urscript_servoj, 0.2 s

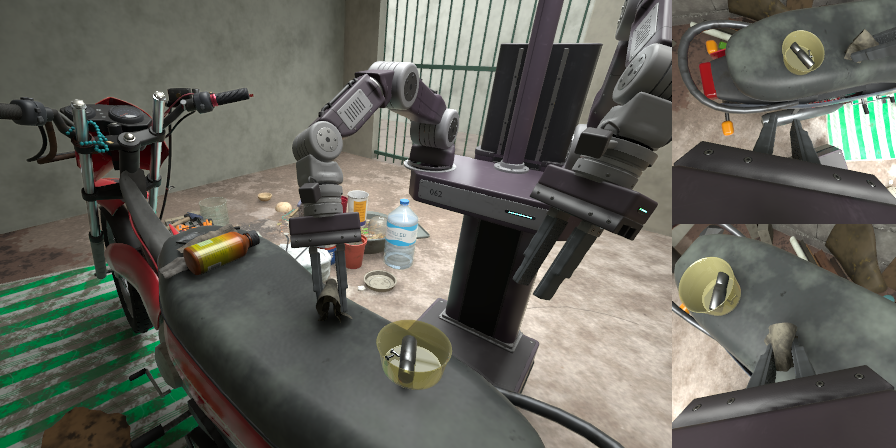R joints -3 58 58 31 48 -59, 642 -53 20, 31 40 -86, 71 -70 -7, 24. L joints 9 24 95 20 45 -50, 525 195 117, 33 -19 -92, -49 -87 0, 22. Torso joints 512. Camera 984 239 384, -69 -58 -44, -65 76 1
servoj([-0.0580, 1.0174, 1.0053, 0.5472, 0.8304, -1.0297]) # right
rq_move(200) # right
servoj([0.1495, 0.4121, 1.6648, 0.3429, 0.7808, -0.8762]) # left
rq_move(203) # left
set_torso([0.512])

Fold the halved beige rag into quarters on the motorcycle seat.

servoj([-0.0593, 1.0232, 1.0028, 0.5451, 0.8298, -1.0296]) # right
servoj([0.1494, 0.4131, 1.6631, 0.3425, 0.7816, -0.8756]) # left
